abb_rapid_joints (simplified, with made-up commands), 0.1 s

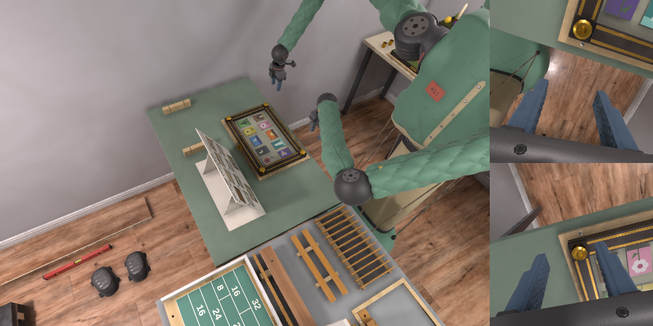R joints 55 108 -102 116 77 -44 16, 306 -741 164, 0 0 -100, 5 100 0, 50. L joints 71 -14 -113 105 66 -78 -51, 310 -347 164, 1 0 -100, 7 -100 0, 50. Torso joints 940. Base. Camera 1063 296 1267, -27 -49 -83, -88 47 1
T_ROB_R: MoveAbsJ [54.8,107.9,-102.1,115.9,76.9,-44.2,15.5], v10, fine, tool0;
T_ROB_R: g_MoveTo 50.5;
T_ROB_L: MoveAbsJ [71.1,-13.8,-112.5,105.0,66.4,-78.4,-50.9], v10, fine, tool0;
T_ROB_L: g_MoveTo 49.9;
Set_torso [940.3];
Set_base [0.0,0.0,0.0];

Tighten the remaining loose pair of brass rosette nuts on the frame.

T_ROB_R: MoveAbsJ [54.7,108.4,-101.8,116.2,77.3,-44.5,15.2], v50, fine, tool0;
T_ROB_L: MoveAbsJ [71.2,-13.9,-112.2,105.3,66.8,-78.8,-50.8], v60, fine, tool0;
